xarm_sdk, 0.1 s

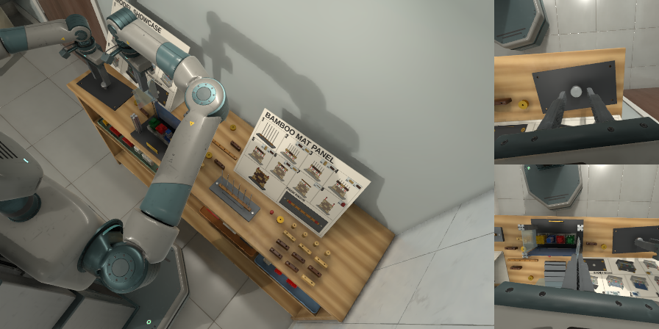R 568 146 244, 0 0 -100, 30 95 0, 2. L 606 437 59, -1 0 -100, 10 100 0, 50. Base. Camera 73 -467 1141, 42 15 -89, 50 -86 9
right.set_servo_cartesian([568.2, 145.6, 243.6, -179.9, 0.3, 162.7])
right.set_gripper_position(11)
left.set_servo_cartesian([606.2, 436.8, 58.6, 180.0, -0.4, 174.5])
left.set_gripper_position(331)
base.move(0.0, 0.0, 0.0)

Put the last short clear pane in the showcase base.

right.set_servo_cartesian([552.6, 159.9, 239.7, -180.0, 0.2, 169.9])
right.set_gripper_position(0)
left.set_servo_cartesian([606.7, 436.5, 58.4, 179.9, -0.4, 174.5])
base.move(-0.1, 0.0, 0.0)
